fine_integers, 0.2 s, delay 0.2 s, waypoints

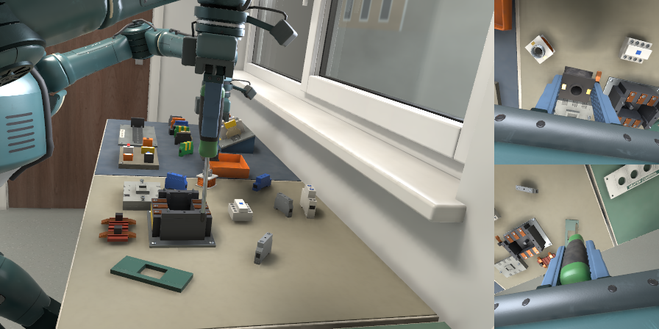R 437 -261 271, 0 1 -100, -14 -99 -1, 29. L 484 139 130, 0 0 -100, 8 -100 0, 43. Base. Camera 377 -850 402, 19 94 -29, 98 -16 12
43687,-26094,27091,-31270,2225,-12,2870,48351,13925,12984,31351,1276,20,4342,0,0,0

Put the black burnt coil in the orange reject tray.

43670,-26088,27163,-31273,2220,-21,0,51843,23213,13071,31403,1255,-17,3657,16,10,-1
